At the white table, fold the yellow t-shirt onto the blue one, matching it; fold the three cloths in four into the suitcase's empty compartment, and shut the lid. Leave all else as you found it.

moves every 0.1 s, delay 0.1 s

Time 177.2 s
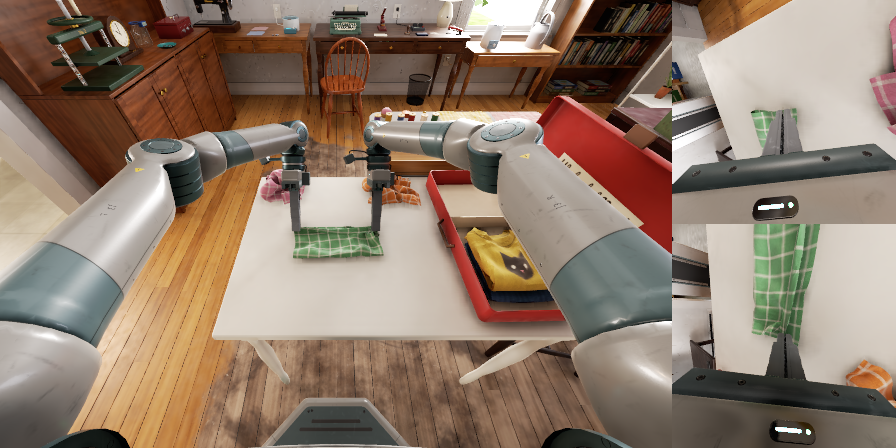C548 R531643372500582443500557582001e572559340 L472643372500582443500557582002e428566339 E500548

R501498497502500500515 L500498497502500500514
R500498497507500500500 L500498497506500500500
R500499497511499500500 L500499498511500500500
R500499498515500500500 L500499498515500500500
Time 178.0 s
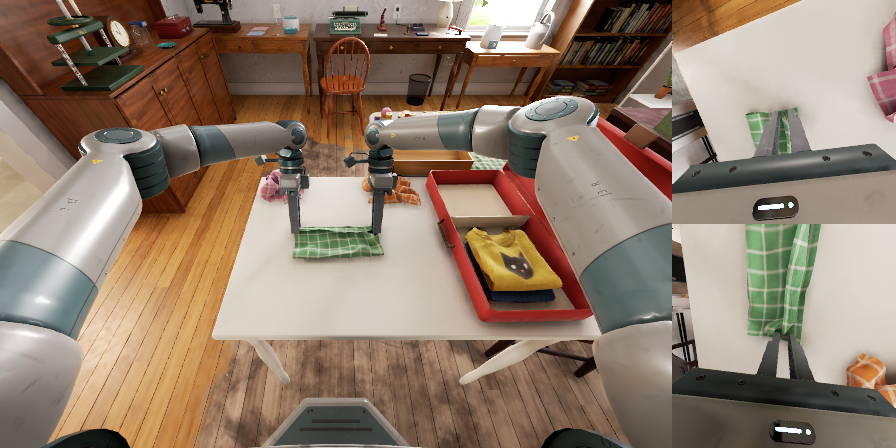C548 R531643372501593462500538593016e584550339 L472643371500592462500538592016e415560338 E500548

R499501499517500501500 L501501500517500499500
R500500499512500501500 L501501499512500499500
hold
hold
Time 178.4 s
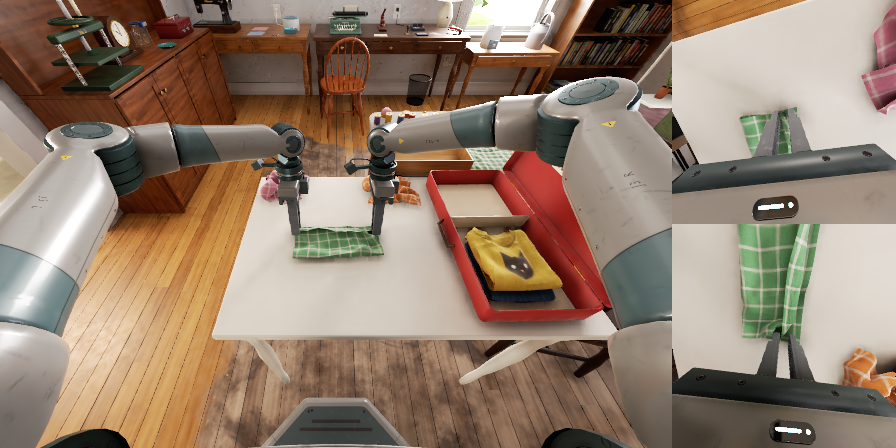C548 R531643372500598479500521598016e591542337 L472644372500598479500521598016e406557335 E500548

R500500499
hold
hold
hold
R500499500502500500500 L500499500502500500500
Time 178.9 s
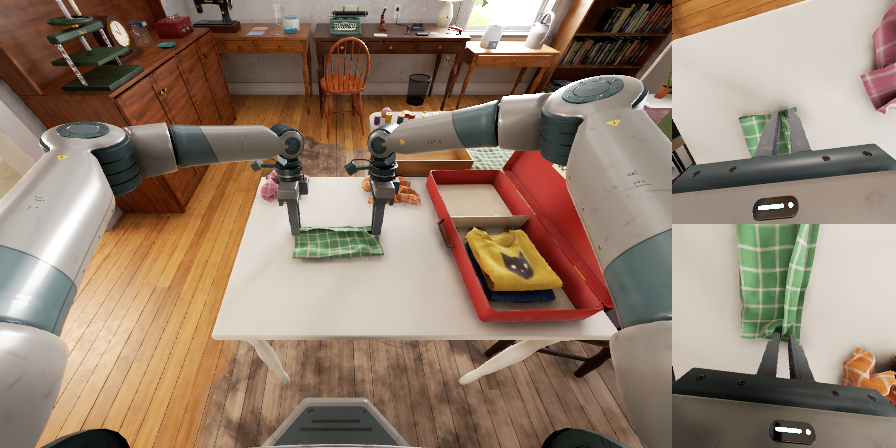C548 R531644372500598479500521598016e592542336 L472644371500598479500521598016e406557335 E500548

R500500502504500500500 L500499502505500500500
R500500504508500500500 L500500504508500500500e496494499
R500500506511500500500 L500500506511500500500
R500500509512500500500 L500500509512500500500
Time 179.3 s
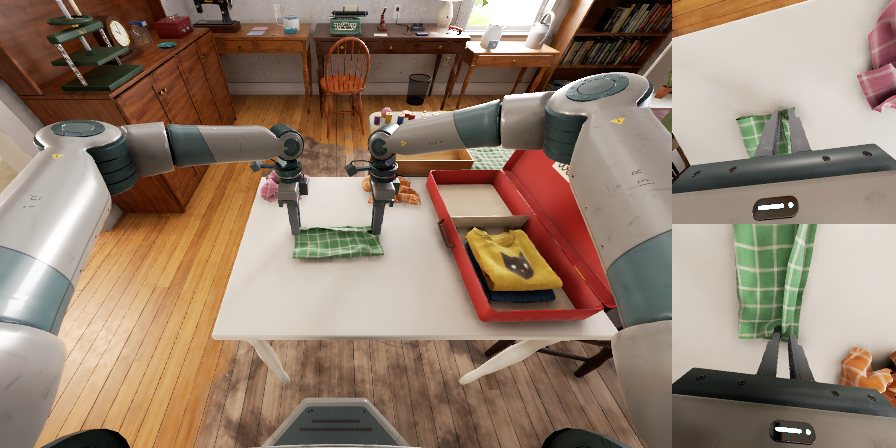C548 R531644373500599484500516599016e592541336 L472644372500599484500516599016e405556335 E500548

R500499513511500500500 L500500512511500500500
R500499516509500500500 L500500516509500500500
R500500519507500500500 L500499519506500500500
R500500517505500500500 L500499518505500500500
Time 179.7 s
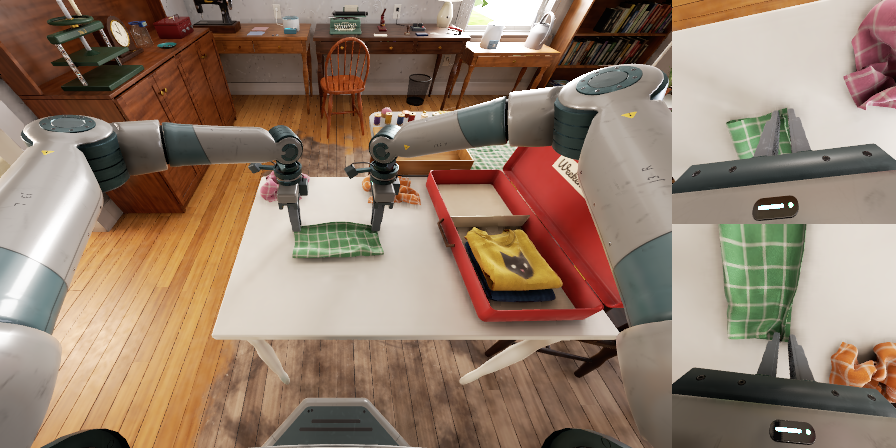C548 R531644378500600496500504600016e593539335 L472644378500600496500504600016e403554334 E500548

R500498515504500500500 L500497514504500500500
R500492510 L500493509
R500486506 L500486505502500500503
R500482502 L500483502
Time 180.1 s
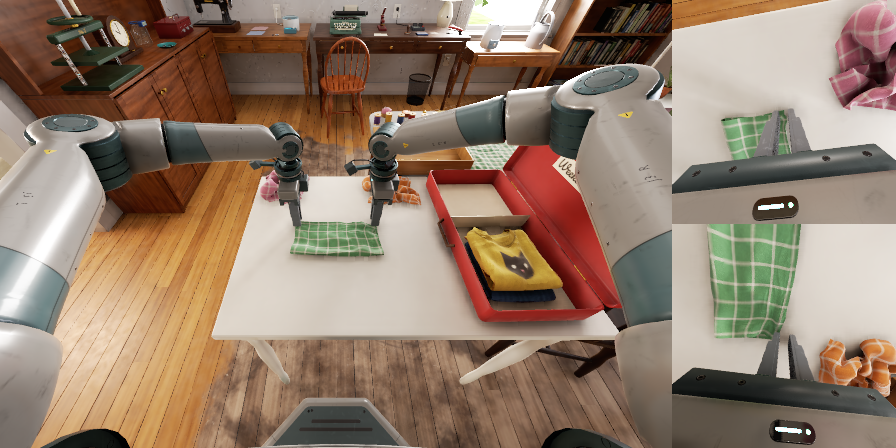C548 R531643382500600499500501600016e593539336 L472643381500600499500501600016e404554334 E500548

R500482499501500500504 L500481500
R500482497 L500482497
R500482495500500500504 L500482495500500500503
R500482493 L500482493
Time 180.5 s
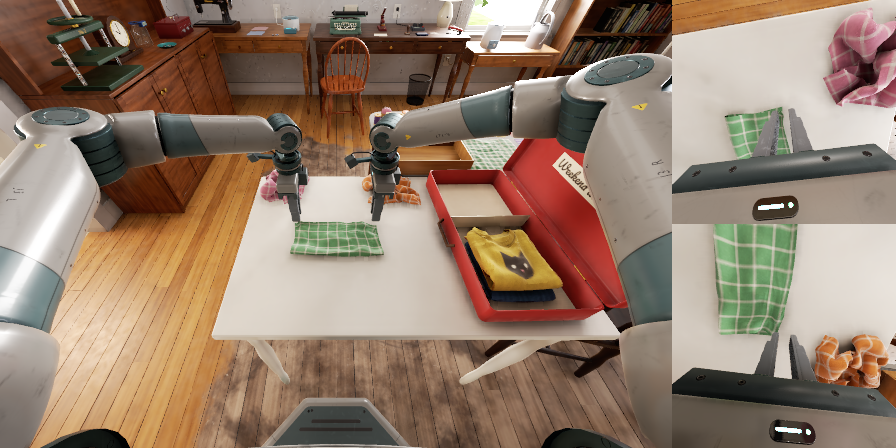C548 R531638382500600500500500600022e594536335 L472638381500600500500500600022e403551334 E500548

R500483491 L500483491
R500483489 L500483489e496489498
R500484487500500500503 L500484488500500500503
R500485487 L500485487
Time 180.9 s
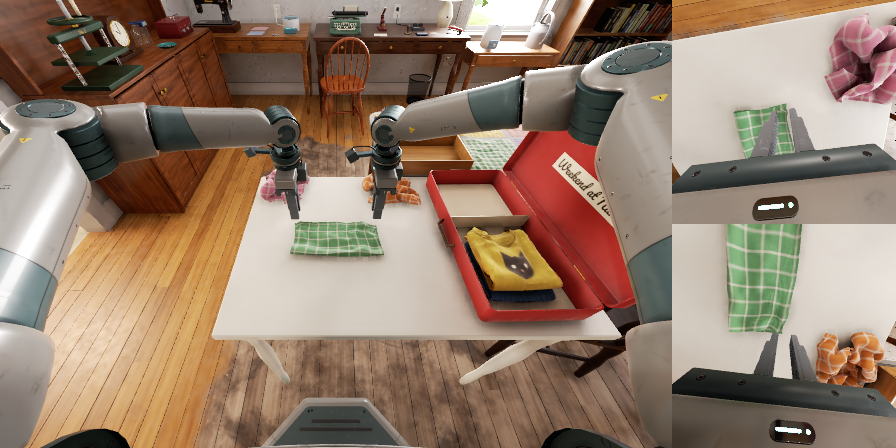C548 R531632379500600500500500600025e596532333 L472632379500600500500500600025e401547333 E500548

R500487487 L500487487
R500489489 L500490488
R500492490 L500492491
L500494494
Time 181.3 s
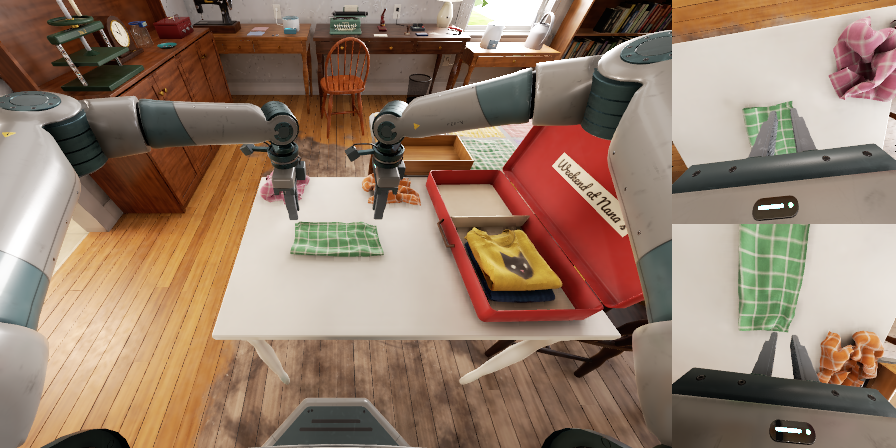C548 R531629376500600500500500600025e597529333 L472629375500600500500500600025e400545333 E500548

R500497496
hold
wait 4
L500500500
hold
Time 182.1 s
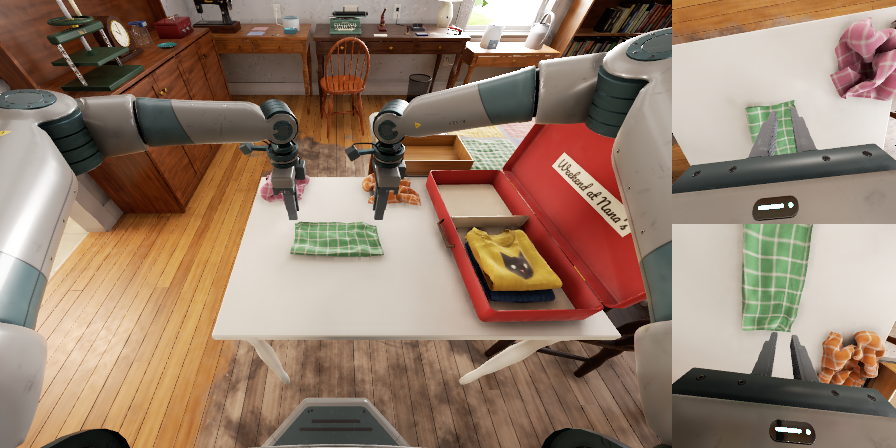C548 R531628375500600500500500600025e598528332 L472628375500600500500500600025e399544332 E500548

hold
hold
hold
R498498501500502500500e493498502 L499498496500497500500
R495496503500506500500e490498503 L496497493500494500500
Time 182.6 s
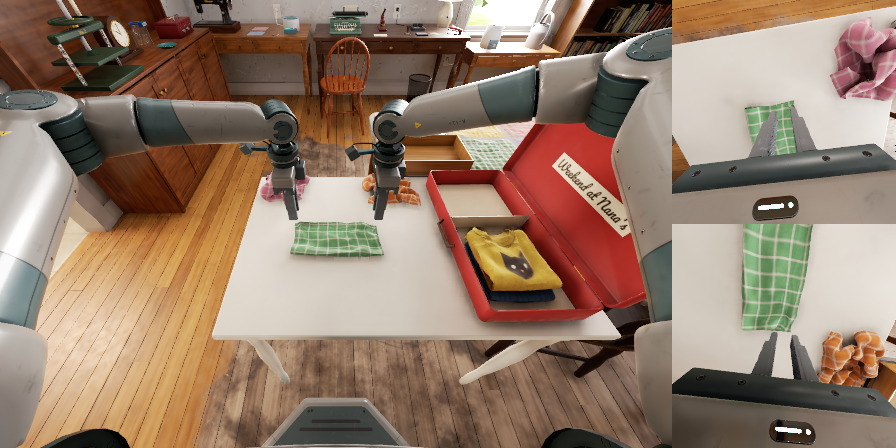C548 R531628375500600500501500600025e597528332 L472628375500600500499500600025e399545332 E500548

R490494506500510500500 L493496489501490500500
R485493508499515499500 L490495485501486500500
R481493510499519499500 L489495481501481499500
R477493511499522499500 L488495479501478499500
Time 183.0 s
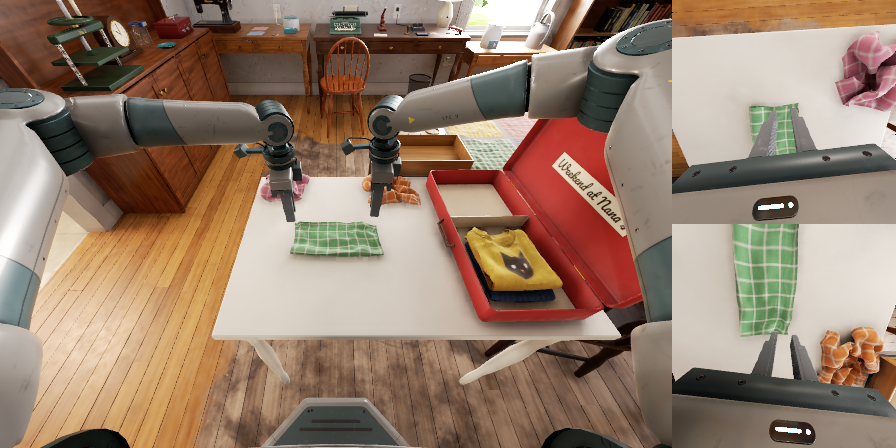C548 R527627377501600499515501599025e592527334 L469627371500600501486499599025e395543331 E500548

R475494511499524500500 L489495478501476499500e483495491
R474494511499524500503 L490496479501476499503
R474495510499525500500 L492496480501475500500
R473496508499525499500 L494497481501475500500
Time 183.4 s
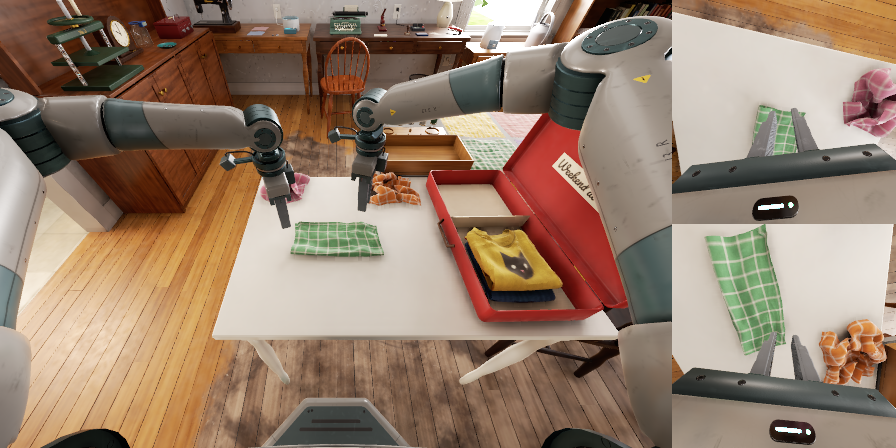C548 R520625381501600497537502593028e586527336 L466626365501600503464498593028e391542328 E500548

R472497506499525499500 L495498483502475500500
R471498505499525499500 L496498485502475499500
R471499502499525499500 L498499487501475499500
R470499500499524499500 L500499489501475499500e499498499
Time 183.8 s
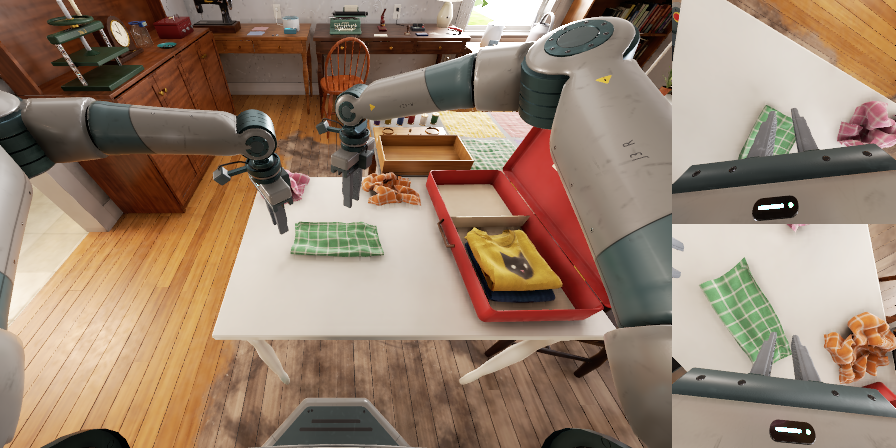C548 R511625383501600495561503580028e576528338 L465626360500600505440496580028e387542326 E500548

R467500498499524499500 L504500490501476499500
R464501497499525499500 L507501491501476498500
R460503494499525499500e458506503 L511502491501476498500
R457505492499525499500e456507502 L513504492502475498500
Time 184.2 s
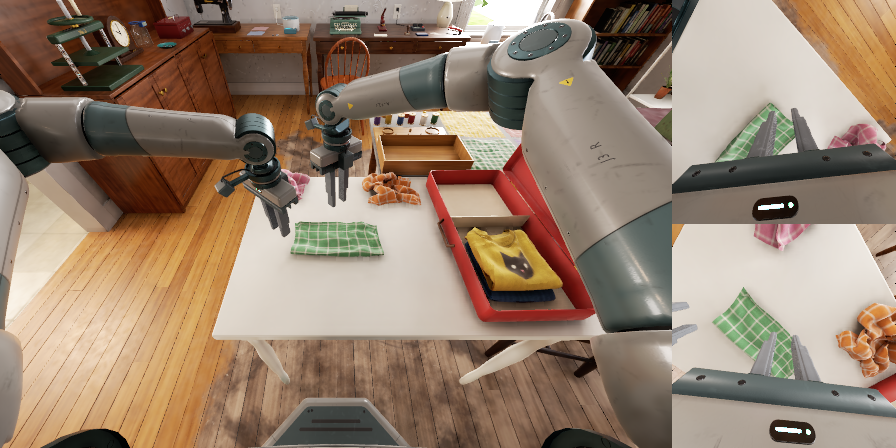C548 R499625383501600493582503557028e563529339 L466626357501600506419497558028e387541326 E500548

R456507491499524498500e454508500 L516505493502475498500
R457509490499524498500 L518507493502475498500
R460510490499525498500 L518509494501475498500
R463512490499525499500 L518511495501475498500
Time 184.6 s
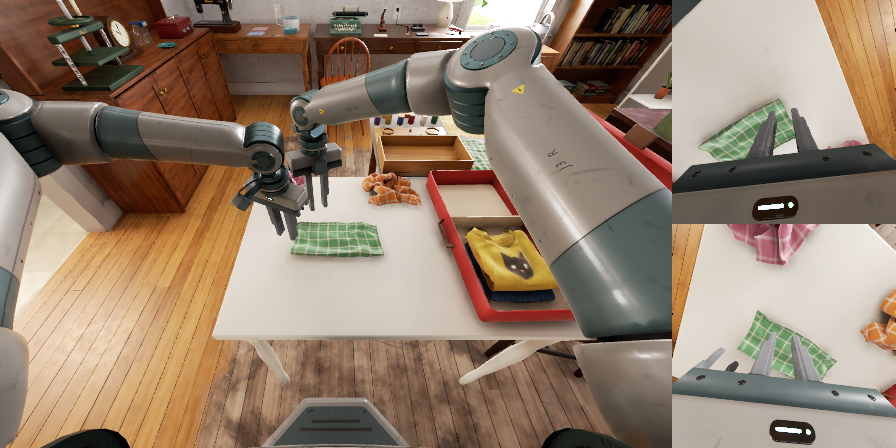C548 R486628380501600492594502534028e550531339 L471629355501600508406498534028e391543328 E500548

R469514491499525499500 L516512496501475498500
R475516493499524499500 L513514496502476498500
R484519495500520499500 L509517497501480499500
R491521497501515499500 L506520498500485499500
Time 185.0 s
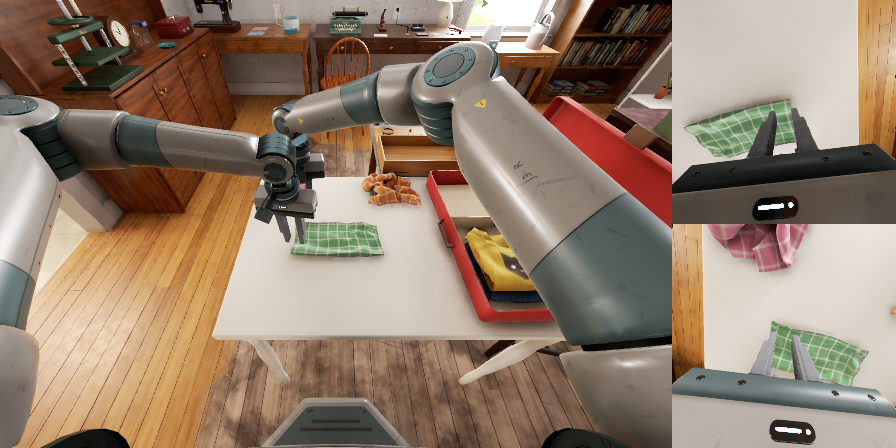C548 R477633378500599490600500508028e541535338 L475633354500600510400499508028e395546330 E500548

R497522498501509499500 L503522499
R499521498 L501521499499495499500
R501515499501502500500 L501515499e501509501
hold
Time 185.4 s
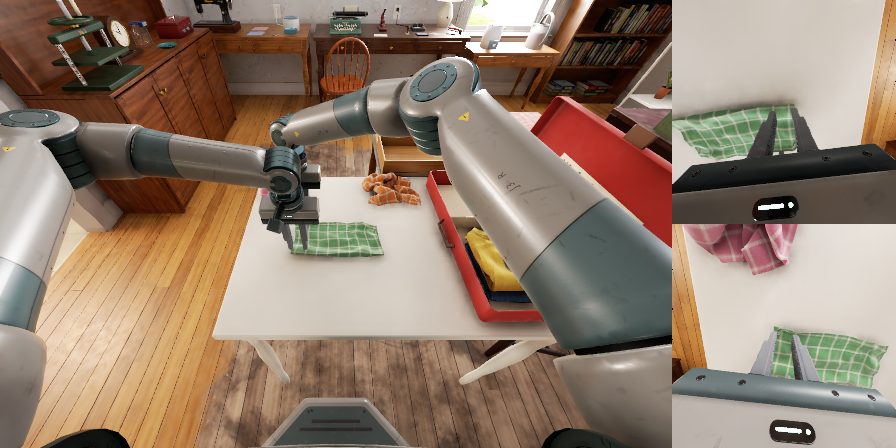C548 R475639378501600491600499500028e539538338 L476639354500600509400500500028e396550331 E500548

R501503499
hold
hold
hold
R501504498 L501504499
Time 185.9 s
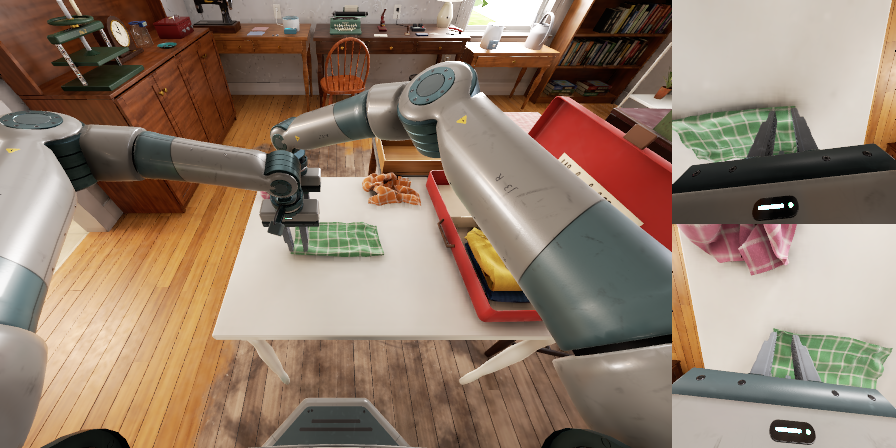C548 R475641378500600491600500500028e539539338 L476641354501600509400501500028e396551331 E500548

R501509497 L501509500
R502513497 L501513500
R502513498 L501514501
R502509498500500500497 L501511500500500501497
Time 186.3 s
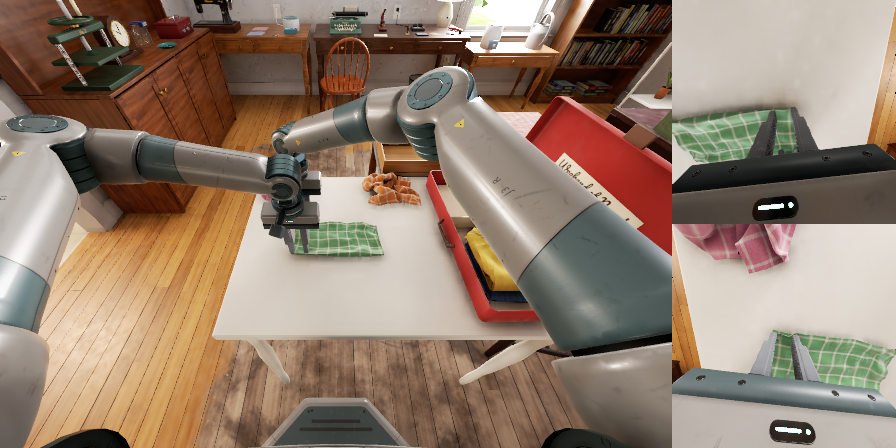C548 R476644377500600491600500500028e539541338 L476643355501600509400501500028e396552331 E500548

R501505499500500500496
hold
R501503499500500500503
hold
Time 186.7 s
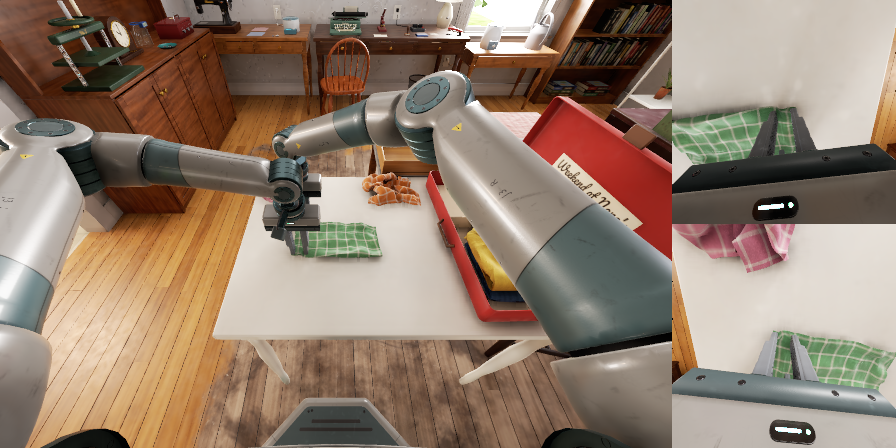C548 R476645378500600491600500500024e539542339 L476645355500600509400500500025e397554332 E500548

hold
L501502499500500500503
hold
hold
L501502499500500500497
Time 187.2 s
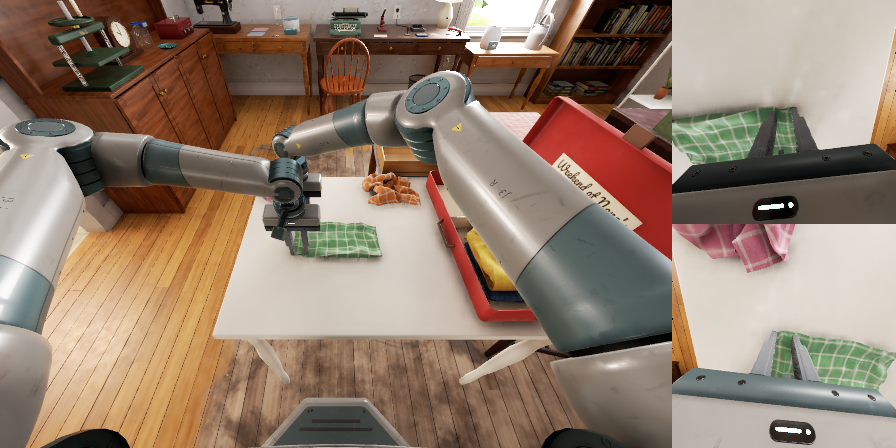C548 R476645378500600491600500500027e539542339 L476645355500600508400500500027e397554332 E500548

hold
hold
R502503499 L502502500
R503503499500500500495 L503502500500500500497
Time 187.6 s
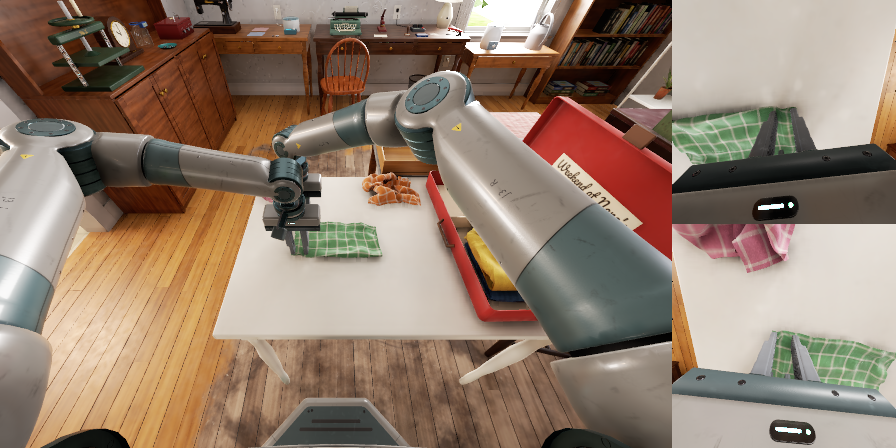C548 R476645378500600491600500500027e539542339 L476645355500600508400500500025e397554332 E500548

R504503499 L504502500
R505503499500500500495 L504502499501501500495
R506503499 L505502499
R506503499500500500495 L505502499500500500495
